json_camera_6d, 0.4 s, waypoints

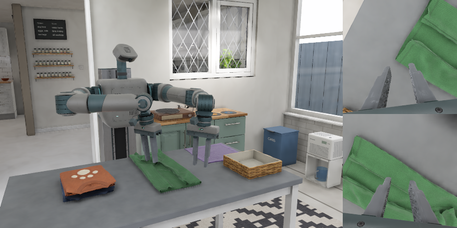R -89 199 1213, 11 96 24, -74 -8 67, 38. L 125 210 1166, -5 99 15, -90 -11 42, 38. Base. Camera 517, -1 -98 -19
{"right": {"position": [-0.089, 0.199, 1.213], "rotation": [-0.663, 0.250, -0.705, -0.741, -0.084, 0.667], "gripper": 0.038}, "left": {"position": [0.125, 0.210, 1.166], "rotation": [-0.432, 0.117, -0.894, -0.900, -0.113, 0.420], "gripper": 0.038}, "base": [0.000, 0.000, 0.000]}

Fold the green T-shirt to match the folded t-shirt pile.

{"right": {"position": [-0.050, 0.238, 1.122], "rotation": [-0.843, 0.240, -0.482, -0.521, -0.140, 0.842], "gripper": 0.038}, "left": {"position": [0.111, 0.230, 1.159], "rotation": [-0.808, 0.003, -0.589, -0.581, -0.166, 0.797], "gripper": 0.038}, "base": [0.000, 0.000, 0.000]}
